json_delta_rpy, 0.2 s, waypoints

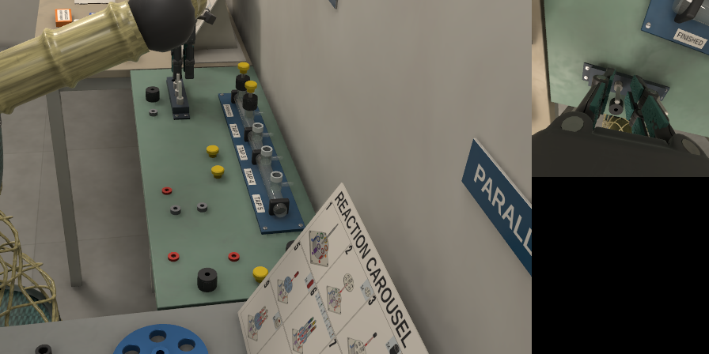R 571 328 77, 0 1 -100, 14 -99 -1, 28. Camera 616 -1268 881, 9 81 -58, 100 -7 7

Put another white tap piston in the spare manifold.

{"arm": {"position": {"x": -0.2, "y": 0.1, "z": 0.5}, "rotation": {"roll": 0.0, "pitch": 0.3, "yaw": 0.0}, "grip": 0.00}}
